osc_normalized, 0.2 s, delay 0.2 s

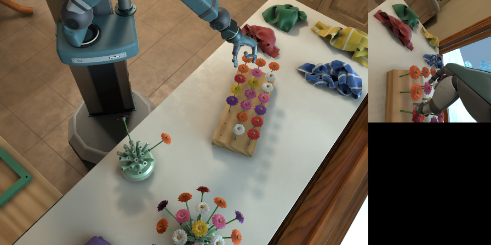R 250 608 174, 34 4 -94, -13 99 -1, 40, tips 15 9 124, 15 84 126, 7 44 74. Base. Camera 1047 192 1177, -49 11 -87, 18 98 3

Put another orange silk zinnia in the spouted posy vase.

[-0.003, 0.001, -0.001, -0.004, 0.005, 0.002, 0.16, 0.000, 0.000, 0.000, 0.000, 0.000, 0.000, 0.000, 0.000, 0.000, 0.000, 0.000, 0.000]
